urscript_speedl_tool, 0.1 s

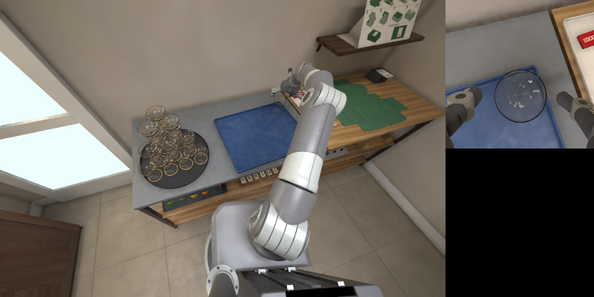R 400 701 892, -1 87 50, 100 1 0, 100, tips 0 -63 176, 30 125 157, 0 61 178, -30 124 157. Camera 859, 0 84 55, 100 0 0

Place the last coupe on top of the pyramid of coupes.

speedl(in_tool([-0.001, 0.007, 0.006, 0.00, 0.00, 0.00]), a=5)
rq_move(86)
set_thumb([0.000, 0.000, 0.000])
set_index([0.000, 0.000, 0.000])
set_middle([0.000, 0.000, 0.000])
set_ring([0.000, 0.000, 0.000])
